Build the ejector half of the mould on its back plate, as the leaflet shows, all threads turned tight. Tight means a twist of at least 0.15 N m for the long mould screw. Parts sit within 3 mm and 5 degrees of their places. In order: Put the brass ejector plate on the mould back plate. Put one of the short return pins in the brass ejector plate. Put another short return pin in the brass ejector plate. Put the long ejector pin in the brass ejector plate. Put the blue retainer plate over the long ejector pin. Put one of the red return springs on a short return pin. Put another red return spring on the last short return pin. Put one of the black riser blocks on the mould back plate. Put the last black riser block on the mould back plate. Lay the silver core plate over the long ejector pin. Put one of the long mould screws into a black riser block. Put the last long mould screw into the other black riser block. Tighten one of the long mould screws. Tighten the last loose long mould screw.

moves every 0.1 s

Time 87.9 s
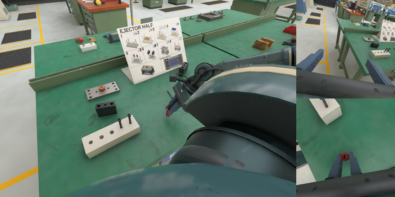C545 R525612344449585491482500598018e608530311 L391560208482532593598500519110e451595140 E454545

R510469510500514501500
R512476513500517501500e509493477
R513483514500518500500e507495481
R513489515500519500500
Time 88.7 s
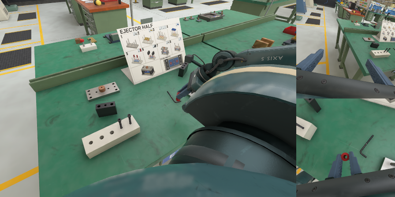C545 R536600356451585518535500594018e613523297 L391560208482532593598500519110e451596141 E454545

R515494514500518500500
R515494514501519500500e500491491
R515495513501519500500
R515495513500518500500
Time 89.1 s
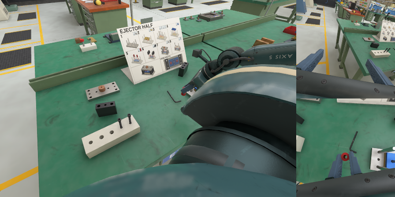C545 R543597362458585532560500580018e612519293 L391560208482532593598500519110e451595140 E454545

R515494514500518500500
R515494514500519500500
R515494513500519500500
R516495512500518500500
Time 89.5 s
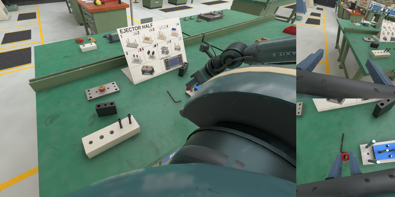C545 R550595367468585542579500561018e611514293 L391560208482532593598500519110e451596140 E454545

R516495512500518500500
R516495513500519500500e501502500
R516494513500519500500
R516494513500519500500
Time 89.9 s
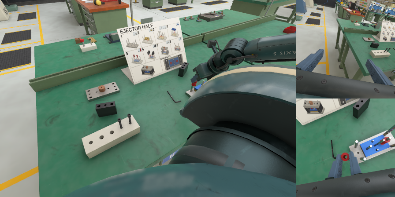C545 R557593373481585550593500536018e611514292 L391560208482532593598500519110e451596140 E454545

R516495512500518500500
R515495511500518500500
R515495511500518500500
R516495512500519500500
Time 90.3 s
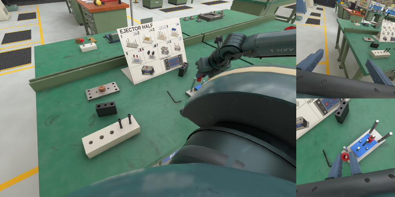C545 R563591378495585553600500510018e611515294 L391560208482532593598500519110e451596140 E454545

R517495512500519500500
R516494511500518500500
R515496510500518500500
R513504509500515499500
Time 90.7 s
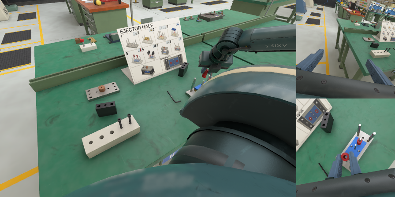C545 R570589383509585552598500482018e610516298 L391560208482532593598500519110e451596140 E454545

R510512507500511499500
R506513504500506500500
R502511501
hold
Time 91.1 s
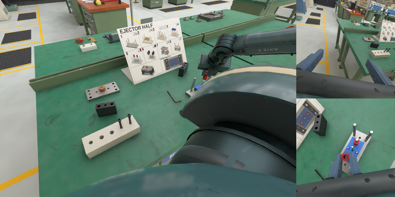C545 R572594384514585551597500475018e610518302 L391560208482532593598500519110e451596140 E454545

hold
hold
R500503500500501499500
R500507501
R500509501
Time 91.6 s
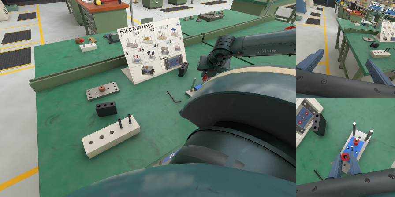C545 R572595385515585551597499474018e609519303 L391560208482532593598500519110e451596140 E454545

R500509500
R500512499
R500515500
R500518500
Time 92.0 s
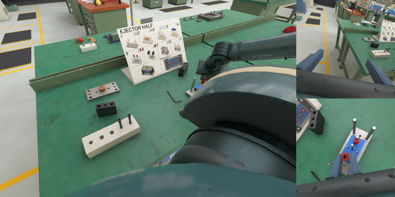C545 R572601385515585551597499474018e609520305 L391560208482532593598500519110e451596140 E454545

R500519500
R500518500
R500515500
R500510500
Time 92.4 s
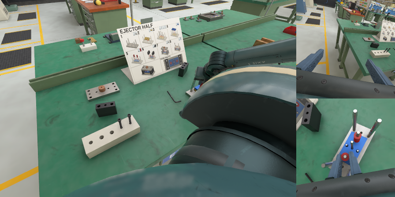C545 R572608385515584551597499474018e608522308 L391560208482532593598500519110e451596140 E454545

R500507499
R500503500
hold
hold
R500501500500500500510
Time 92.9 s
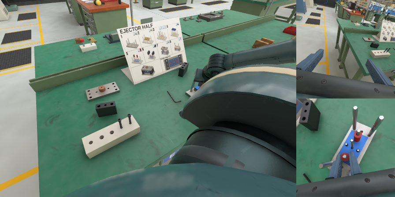C545 R572610385515584552597499474018e608522309 L391560208482532593598500519110e451596141 E454545

R500501500500500500506
hold
hold
R500494500
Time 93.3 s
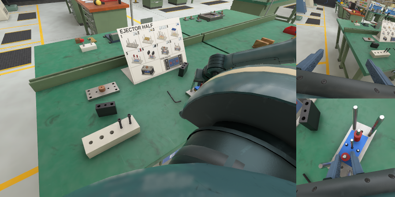C545 R572610385515584552597499474024e608522309 L391560208482532593598500519110e451596140 E454545

R500482500
R499469503e504495488
R498460508500501500500
R495465520501503500500
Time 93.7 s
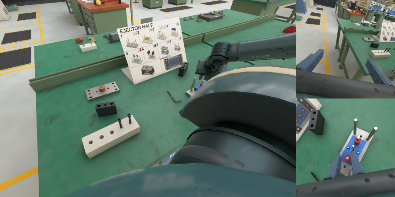C545 R572598386515584552596499474024e609520305 L391560208482532593598500519110e451595140 E454545

R490482537502506499500
R487497548502508499523
R486503552502509499500
R487503551503508499500
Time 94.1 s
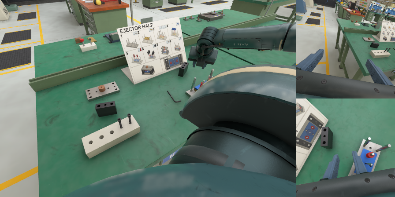C545 R567594404521583551593499463039e602528319 L391560208482532593598500519110e451595140 E454545

R486504551503508499500
R487506551503508499500
R487510550503508499500
R490516539503507499500
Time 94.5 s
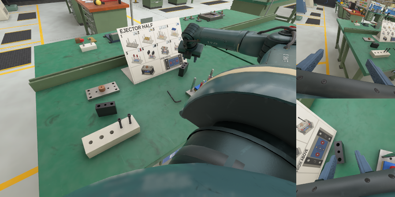C545 R561597426528582551588500452047e588542335 L391560208482532593598500519110e451595140 E454545

R493523523502504499500
R498523510
R500517503
R500510501
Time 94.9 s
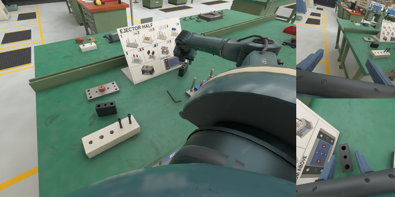C545 R559606432531581551586499449047e582548340 L391560208482532593598500519110e451595140 E454545

hold
hold
hold
hold
R499508501
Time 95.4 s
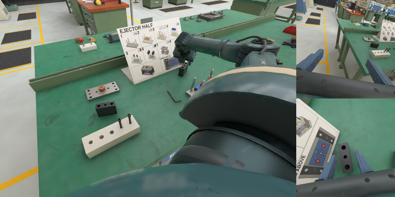C545 R559607432531580551586500449047e581548340 L391560208482532593598500519110e451595140 E454545

R498517502
R499519502
R499516501500500500460
R500511500500500500460
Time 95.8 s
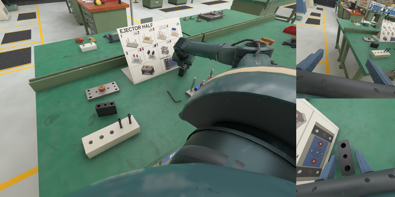C545 R559614432531580551586500449047e579551341 L391560208482532593598500519110e451595140 E454545

R500508500500500500460
R500504500500500500462e498497502
Re499497501
hold
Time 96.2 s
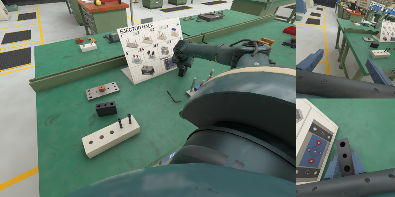C545 R559616433531580551586500449030e579551341 L391560208482532593598500519110e451596141 E454545

hold
hold
hold
R500494500
R500486499
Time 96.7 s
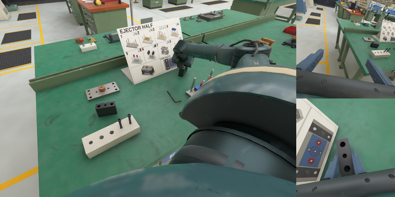C546 R559615432531581550586499449030e579551341 L391560208482532593598500519110e451596140 E454545

R503471498500498500500
R506458495502495500500
R511454488502489500500
R515460483501484500500
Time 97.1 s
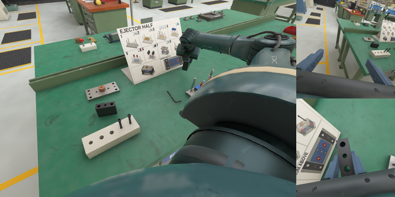C546 R562600429524581554592500460030e587544336 L391560208482532593598500519110e451596140 E454545

R519469481500483499500
R519477481501482499500
R519481481501482500500
R519481480501482500500
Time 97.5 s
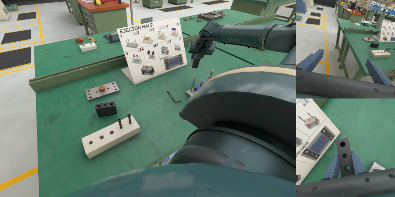C546 R570592421509581558599500486030e599532324 L391560208482532593598500519110e451596140 E454545

R519481480501482500500e520480469
R519481480500482500500e517485471
R519481480501482500500
R519482480501482500500
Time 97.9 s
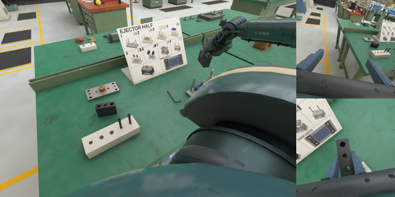C546 R578585412492581558599500514030e606524311 L391560208482532593598500519110e451596140 E454545

R519482480501482500500
R519482480501482500500
R520483480501482500500
R519484480501482500500
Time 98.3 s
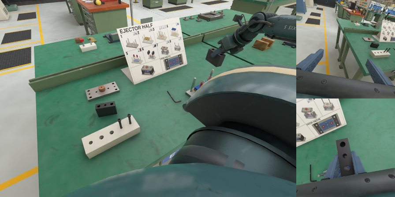C545 R587579404476581554592500540030e611525300 L391560208482532593598500519110e451596140 E454545

R517489481500484500500
R514496483500486500500
R510508488501490500500
R505517494501494500500
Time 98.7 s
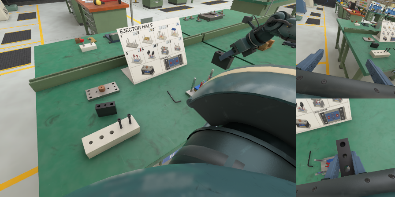C545 R592581398467581549583500556030e614529295 L391560208482532593598500519110e451596140 E454545

R502516497
R500509499
R499503498
hold
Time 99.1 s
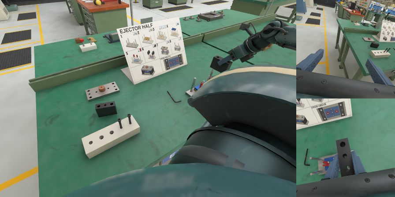C545 R592586398466581548582500557030e614531295 L391560208482532593598500519110e451596140 E454545

R500497499
hold
hold
R499499499502500501500
R499503499504500502500
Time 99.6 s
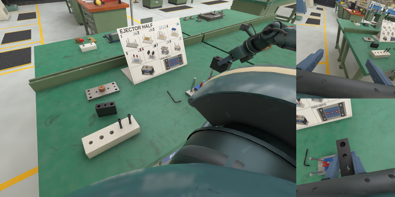C545 R592587398466580550582500557030e614531295 L391560208482532593598500519110e451596140 E454545

R500505499504501502500
R500505499503501502500
R500504499
R499506499
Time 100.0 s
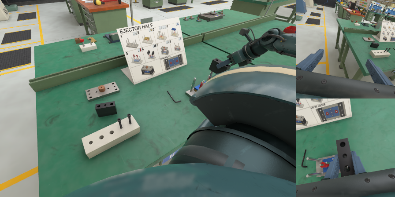C545 R592590398465578552583500556030e615533294 L391560208482532593598500519110e451596140 E454545

R499512500
R499518500e500509503
R499523499e500510503
R499524499e500511502
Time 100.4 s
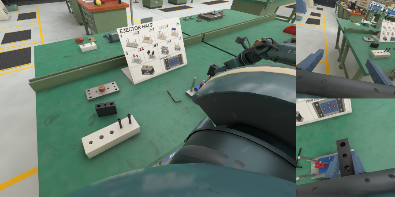C545 R592599398465577552583499556030e615536295 L391560208482532593598500519110e451596140 E454545

R499524499e500510503
R499522499e499509506
R500517499e498507504
R500512498e500506501
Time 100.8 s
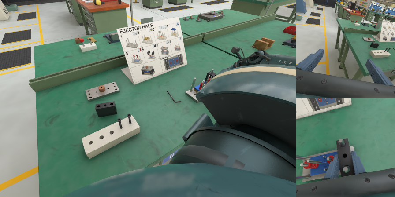C545 R592609398465577552582499557030e614541297 L391560208482532593598500519110e451596140 E454545

R500507498e500505500
R500505498
hold
hold
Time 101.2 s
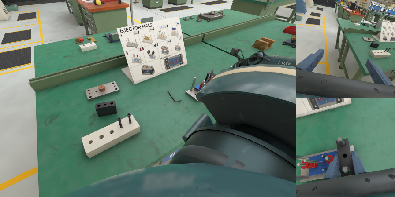C545 R592610399465577553583499556030e614541298 L391559208482532593598500519110e450595140 E454545

R499505499499500500510
R499505499499500500504
R500504500500500500500
hold
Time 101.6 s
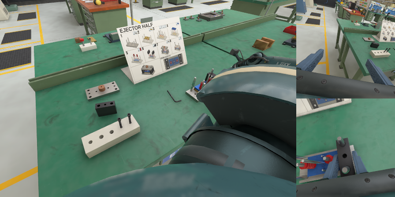C545 R592611399465577553583499556034e614541298 L391559208482532593598500519110e450595140 E454545

R500499499
R500488499
R500475499
R498461498
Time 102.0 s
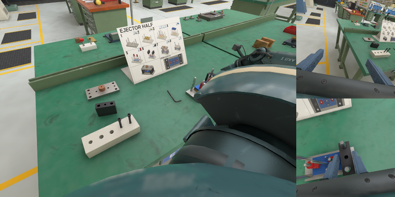C545 R592603398465577553583499556034e614539297 L391559208482532593598500519110e450595140 E454545

R492455497500498500500e502483492
R476465492500493499500e502489492
R459482487499489499514e501493495
R449494484499487499500
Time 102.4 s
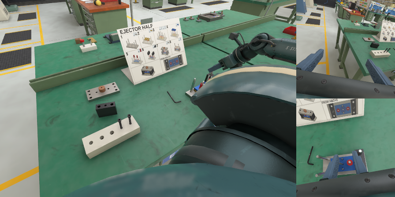C545 R579592394460578548576499565039e615534294 L391561208482532593598500519110e451596141 E454545

R447500483499487499500
R447501482500487499500
R447501482500487499500
R447501482499486499500e496501513
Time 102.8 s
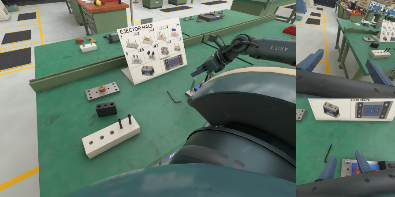C545 R556593386453579539561497579048e614531297 L391561208482532593598500519110e451596141 E454545

R448502482499486499500
R448501482499487499500
R448501482499487499500
R448502482499487499500
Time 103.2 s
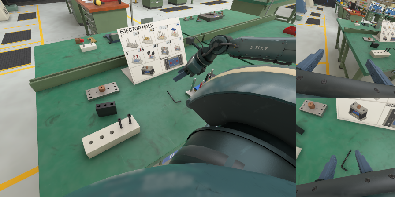C545 R534593378448581528544498590048e611531305 L391560208482532593598500519110e451596140 E454545

R448502482499486499500e488508527
R449501481500486499500
R449501482500487499500
R449502481499487499500
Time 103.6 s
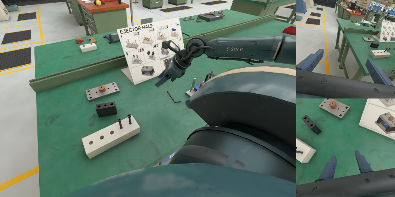C545 R514594371445582518528497596048e605534317 L391561208482532593598500519110e451596141 E454545

R449501482499487499500
R449501482499487499500
R449502482499486499500
R449502482500486499500
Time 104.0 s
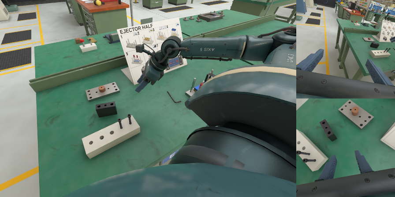C545 R489595362444583504505498600048e593539332 L391561208482532593598500519110e451596141 E454545

R449501482500487499500
R450501482499487499500
R450502482499487499500
R450504482500487499500
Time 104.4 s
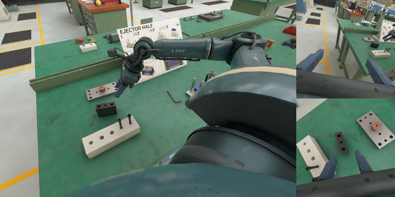C545 R467596354446584493486500599048e574546344 L391561208482532593598500519110e451596141 E454545

R454508484500488499500e453509518
R468518489500492500500
R484525495500496500500
R496521498
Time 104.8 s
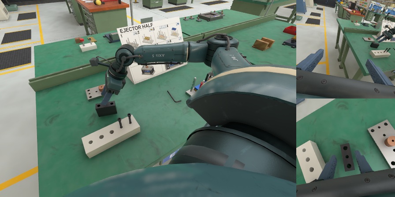C545 R455603350448585487475500597048e560549349 L391560208482532593598500519110e451595140 E454545

R500514500
R500507500
hold
hold
hold
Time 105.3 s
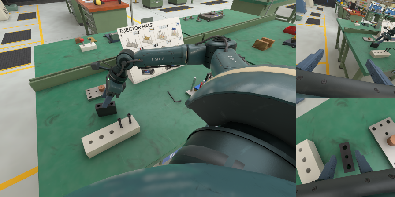C545 R455605350448584487475500597048e559550349 L391560208482532593598500519110e451595140 E454545

R501509500
R501518501
R500520501
R500516500500500500460
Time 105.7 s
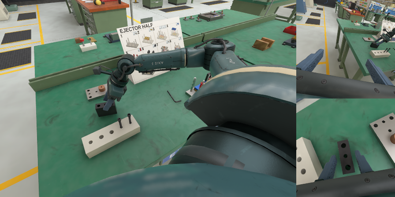C545 R455611350448584487475500597048e559552349 L391560208482532593598500519110e451595140 E454545

R500511500500500500460
R501508500500499500460
R500504500500500500464
R500502500500500500500
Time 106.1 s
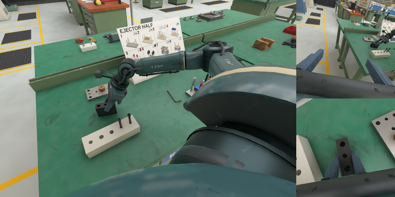C545 R455614350448584487475500597030e558554349 L391560208482532593598500519110e451595140 E454545

hold
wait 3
R500495500
R501488500
R506475502500502500500
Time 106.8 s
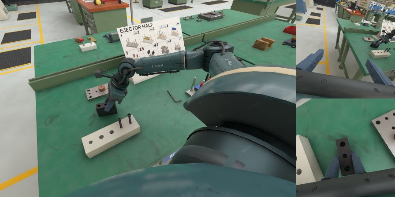C546 R456613350449585486475500597030e559553349 L391560208482532593598500519110e451595140 E454545

R512465504500505501500
R525467507500509501500
R537476509500512501500
R546483512500514501500
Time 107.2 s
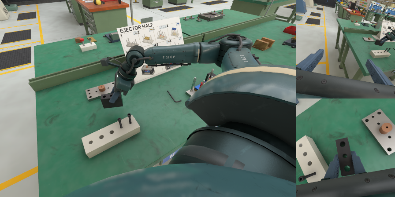C545 R466602353447585493487500599030e570547346 L391560208482532593598500519110e451595140 E454545

R549485512500516501500
R551485513500517501500
R552485513500517500500
R551485513500516500500
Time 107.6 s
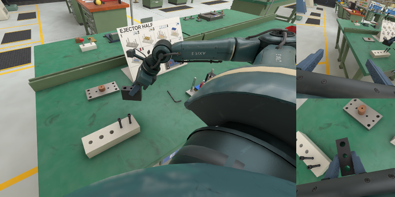C545 R488597359447585506512500599030e590541334 L391560208482532593598500519110e451595140 E454545

R551485513500516501500
R552485514500517501500
R552485514500517500500
R552485513501517500500e524488461
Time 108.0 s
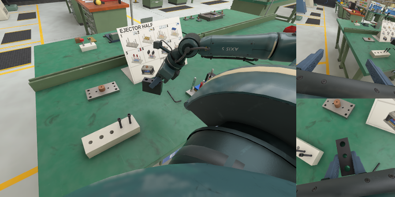C545 R508592364449584517533500594030e604533318 L391560208482532593598500519110e451595140 E454545

R552485513501517500500e521492461
R552485513500517501500e519494461
R553485513500516501500
R553485513501516500500
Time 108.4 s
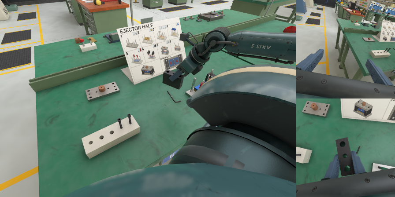C545 R533586371456584531558501582030e612530301 L391560208482532593598500519110e451596140 E454545

R552485512501517500500
R551485512500516500500
R548486511500515500500e505499477
R540488510501513500500
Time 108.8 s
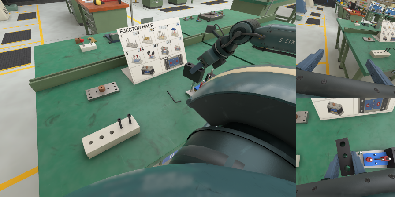C545 R555581376465585540576500565030e615528290 L391560208482532593598500519110e451596140 E454545

R530492507501510500500
R518501504501506500500
R509509502
R504511500500501500500
